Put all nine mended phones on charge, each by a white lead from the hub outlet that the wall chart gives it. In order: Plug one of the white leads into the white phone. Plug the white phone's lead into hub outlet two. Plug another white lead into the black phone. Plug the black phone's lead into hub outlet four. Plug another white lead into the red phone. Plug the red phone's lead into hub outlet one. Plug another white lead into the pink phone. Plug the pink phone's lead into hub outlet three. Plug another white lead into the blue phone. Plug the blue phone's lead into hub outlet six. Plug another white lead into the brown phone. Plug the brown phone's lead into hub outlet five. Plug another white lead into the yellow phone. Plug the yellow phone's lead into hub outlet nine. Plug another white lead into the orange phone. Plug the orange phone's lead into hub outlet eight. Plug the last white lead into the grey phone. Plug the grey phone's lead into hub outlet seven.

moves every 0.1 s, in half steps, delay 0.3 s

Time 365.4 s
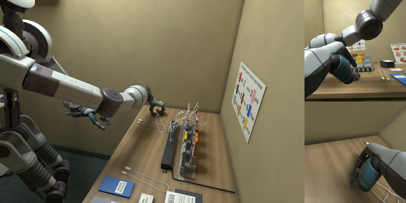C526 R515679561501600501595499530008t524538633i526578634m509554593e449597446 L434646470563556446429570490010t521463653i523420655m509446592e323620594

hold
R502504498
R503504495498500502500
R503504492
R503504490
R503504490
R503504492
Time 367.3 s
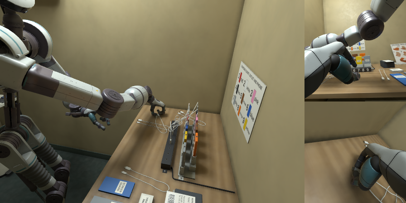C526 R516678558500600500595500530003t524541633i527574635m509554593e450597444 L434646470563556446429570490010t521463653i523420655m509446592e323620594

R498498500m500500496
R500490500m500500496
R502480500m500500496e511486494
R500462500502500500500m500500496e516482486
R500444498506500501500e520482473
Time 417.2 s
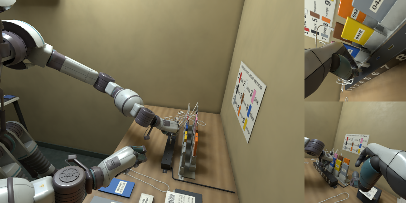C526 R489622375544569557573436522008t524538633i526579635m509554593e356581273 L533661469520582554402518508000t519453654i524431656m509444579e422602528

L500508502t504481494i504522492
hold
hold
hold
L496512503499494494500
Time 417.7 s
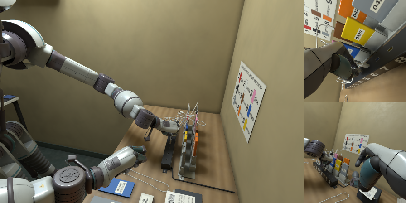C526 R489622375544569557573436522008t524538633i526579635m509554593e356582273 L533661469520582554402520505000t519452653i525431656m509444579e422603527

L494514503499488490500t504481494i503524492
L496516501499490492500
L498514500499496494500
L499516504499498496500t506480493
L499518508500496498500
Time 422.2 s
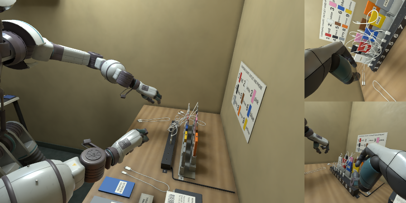C526 R488626413527566570572438531008t524538633i526579635m509554593e384588284 L510623513540578548413517545010t521463653i523420655m509446593e389572586

R502516611494468503500e606488559 L551460600502514498500e475458526
R503520615492466501500 L557464603500514500500e483460519
R503526617488464498500 L559466601500512500500e494462511
R505524617485464496500 L555464589500510498500
R501528615483466496500 L545474572500510498500
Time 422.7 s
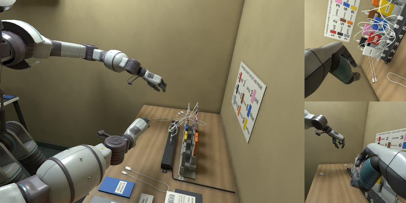C526 R487630441505568573562441551008t524538633i526579635m509554593e410587299 L521612538546577544419517556010t521463653i523420655m509446593e382560594

R500528613481466495500 L532482550
R501526615479466493500 L519488532502504500500
R499530615474468490500 L508494513
R497532616472468486500
R497534618469470484500 L498502500
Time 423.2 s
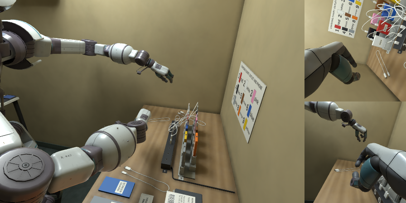C526 R487638473485578560538448577008t524538633i526579635m509554593e438580328 L533605557550576541423517562010t521463653i523420655m509446593e382554595

R497536616467470483500
R498536611469472482500e546450661
R497538606471476482500e529464655 L500500500
R494542596475482483500
R495540590477486483500
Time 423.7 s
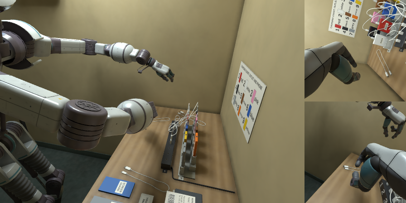C526 R486649503482593532506469595008t524538633i526579635m509554593e456566369 L534604559550576541424516563010t521463653i523420655m509446593e382554595

R496542581480488485500
R495542576484490484500e480510612
R494542568486492486500e473530591
R496534557488494490500e472536575
R495526537491496493500e477530552
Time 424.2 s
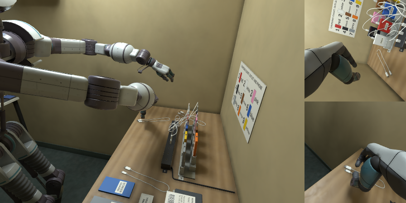C526 R485661527492599509487490599008t524538633i526579635m509554593e455564406 L534604559550576541424516563010t521463653i523420655m509446593e382554595

R497514523495498493500e486516530
R499504510
R498502502
R502502498500500500500
hold
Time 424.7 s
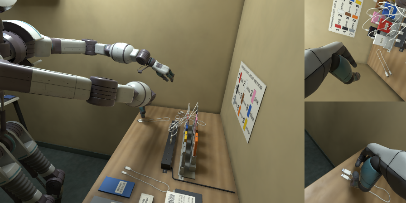C526 R484668538500600500482500598008t524538633i526579635m509554593e450570419 L534604559550576541424516563010t521463653i523420655m509446593e382554595

hold
R485506496500498500500e500512488
R471512492500496500500e501522476
R456520486500494500500e499532466
R449522485500494500500e497540462
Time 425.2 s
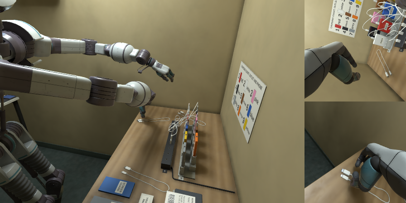C526 R484668538500600500482500598008t524538633i526579635m509554593e450571418 L534604559550576541424516563010t521463653i523420655m509446593e382554595

R456526486500494500500e491544469
R466530491e487544482
R485528496500498502500e485538492
R498524500e484532504
R510516503e485526510
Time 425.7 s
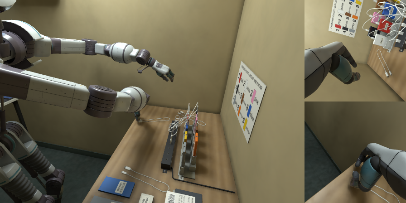C526 R473674535500600500477500597008t524538633i526579635m509554593e448582410 L534604559550576541424516563010t521463653i523420655m509446593e382554595

R517506506e488518512
R521500505e490514514
R519502503e490514514
R517502504e492508513
R515502504e496502513
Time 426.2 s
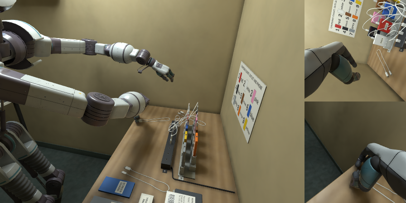C526 R475678535499600500476500597008t524538633i526579635m509554593e445588412 L534604559550576541424516563010t521463653i523420655m509446593e382554595

R508504503e497502508
R504506501
hold
hold
Ri499501500
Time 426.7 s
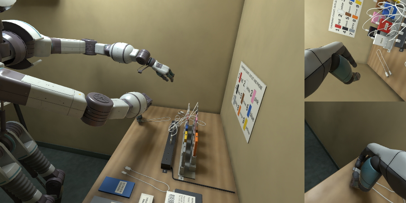C526 R478679536499600500476500597008t524538633i527578635m509554593e443590415 L534604559550576541424516563010t521463653i523420655m509446593e382554595

hold
hold
Rt500500501
Ri499501501
hold
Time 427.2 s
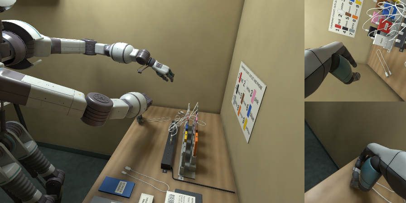C526 R478679536500600500476500597008t524538633i526578635m509554593e443590415 L534604559550576541424516563010t521463653i523420655m509446593e382554595

hold
R502502500i499501501
R504502501t500500499
R504502501
hold
hold
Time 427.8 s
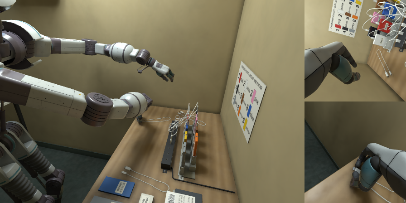C526 R478679536500600500476500597008t524538634i526579635m509554593e443590415 L534604559550576541424516563010t521463653i523420655m509446593e382554595

Rt500501500i500499501
Rt500504501i500496501
Ri501495500
Rt500504500i501495500
Rt500498500i500499500
Rt500501498i500498499m500500499
Rt501504498i501496498m500500496
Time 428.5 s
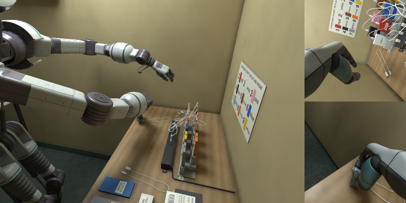C526 R479679536500600500476500597003t524541634i527575635m509554593e443590416 L534604559550576541424516563010t521463653i523420655m509446593e382554595

Rt501507497i501494497
R500500500m500500496
R500498500t501507498i501494498m500500496
R500494500m500500496
R500484500m500500496
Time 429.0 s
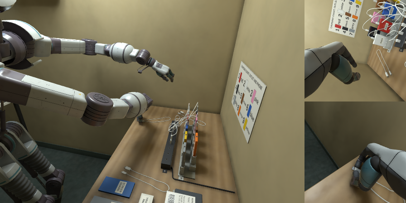C526 R479679536500600500476500597002t524542632i527573634m509554589e443590415 L534604559550576541424516563010t521463653i523420655m509446593e382554595

R502472500t501507497i501493497m500500496
R502456498504502501500
R502444498509506507500i501492497m500500496
R505436495516512514500
R511430492525516521500
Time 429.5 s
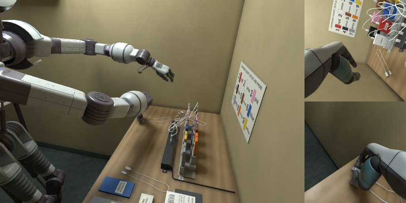C526 R479674536500600501477499597001t524542633i527573635m509555582e446587412 L534604559550576541424516563010t521463653i523420655m509446593e382554595

R514430486534522525500m500501499
R514430484539526531500
R518426483541528534500
R518420483541528534500
R518418483539530535500
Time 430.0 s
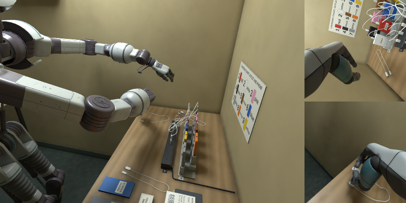C526 R481655535485596523493476597001t524542633i527573636m509555579e447591395 L534604559550576541424516563010t521463653i523420655m509446593e382554595

R518418483536530537500
R520418485534528540500
R518418485534528541500
R518422485533528544500
R518424485531528544500
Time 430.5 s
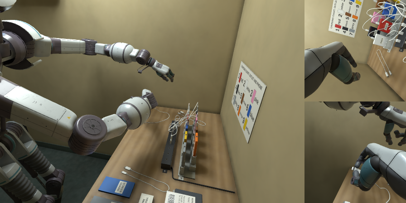C526 R485632532468574560531449580002t524542633i527573636m509555579e441602379 L534604559550576541424516563010t521463653i523420655m509446593e382554595

R516422486529528544500
R514420488527526547500e497496464
R516416488523526549500e518464459
R515414490521524549500e532442459
R513414490517522550500
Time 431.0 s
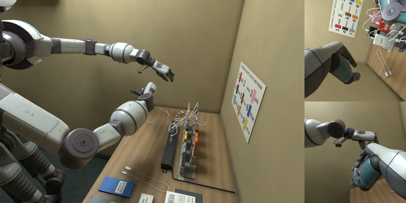C526 R489608529464539584570451553002t524542633i527573636m509555579e438605369 L534604559550576541424516563010t521463653i523420655m509446593e382554595

R513416490515518548500
R511412492512516543500e527438478
R507420495507512535500e522446485
R504430497504508526500e519454491
R504440497503504518500e515464494
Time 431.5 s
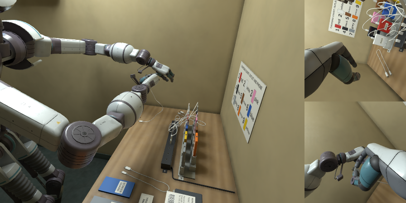C526 R494583526471508595594483530002t524542633i527573636m509555579e447588360 L534604559550576541424516563010t521463653i523420655m509446593e382554595

R504450497e512474496
R502454500500500502500e508480499
R500460500
R498462500
R500462500
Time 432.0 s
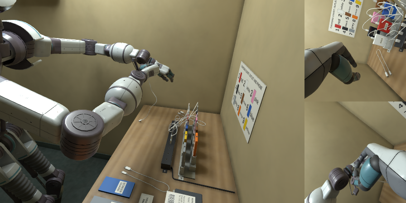C526 R495565526475500597597500525002t524542633i527573636m509555579e450579358 L534604559550576541424516563010t521463653i523420655m509446593e382554595

R500462502
R500460502
R500456500
R499450496e508474497
R499448490e505472491
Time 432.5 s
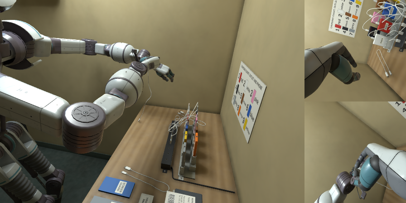C526 R495555526475500597597500525002t524542633i527573636m509555579e453571358 L534604559550576541424516563010t521463653i523420655m509446593e382554595

R495454480e503468481
R494460471e500470472
R493482463e495484462
R490492457e492492459 L498502498
R489498455e487496455 L489504494500502500500
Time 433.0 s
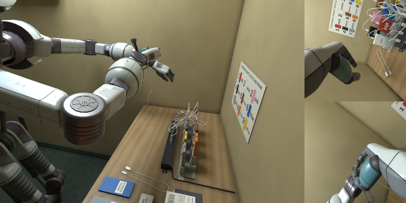C526 R494542523475500597597500525002t524542633i527573636m509555579e454563354 L534604559550576541424517563010t521463653i523420655m509446593e382554595

R487500455e485496456 L476512485500506500500
R487498455e485494456 L454522474500512500500
R489500455500500500500e485494456 L434536463500516500500
R488500457e483494456 L416544454500518500500
R488498457e482494456 L405550447498522500500
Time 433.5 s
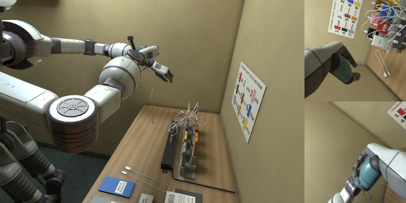C526 R491540511475500597597500525002t524542633i527573636m509555579e451562342 L530606556552576539426516565010t521463653i523420655m509446593e378554597

R490502457e482496458 L401552446498524500500
R490510459e482500460 L401554444500524500500
R493518467e483508468 L403554443500524500500
R494526475e484516476 L403554443498524502500
R496536486e486524488 L403556443498524502500
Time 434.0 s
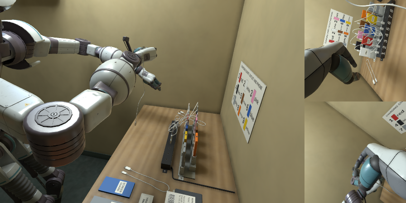C526 R488541499476500597597500524002t524542633i527573636m509555579e446562331 L506619542559576529440517578010t521463653i523420655m509446593e362555602

R499538494e489528496 L403554445500524502500
R500532500e492526501 L411554444500522502500
R500528500e494522501 L422560439498520502500
R500516500t501507498i501492495e496514501 L450564435498518500500
R502512500e498508500 L478568432498512500500
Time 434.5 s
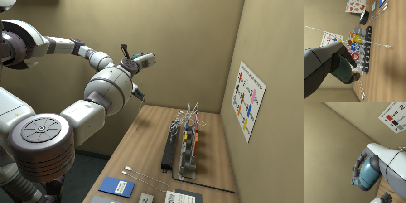C526 R487549494475500597597500525002t524542633i527573636m509555579e443568327 L480633526563576516458516589010t521463653i523420655m509446593e350556605

Re498504500 L508564432500506500500
L524560440
L524542456
R500502500 L514526474
L506510487
